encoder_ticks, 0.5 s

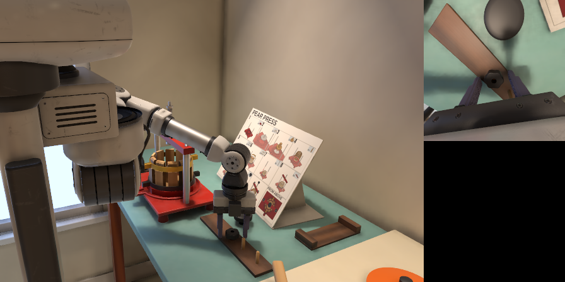R joints -79 99 108 128 94 71 -108, 594 116 789, 0 1 -100, 86 -51 -1, 58. Torso joints 610. Base. Camera 106 -592 1349, 48 82 -32, 87 -50 2
1152,3172,3274,3503,3122,2856,818,58,610,0,0,2048

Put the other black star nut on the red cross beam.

1152,3173,3273,3503,3120,2857,818,0,610,0,0,2048
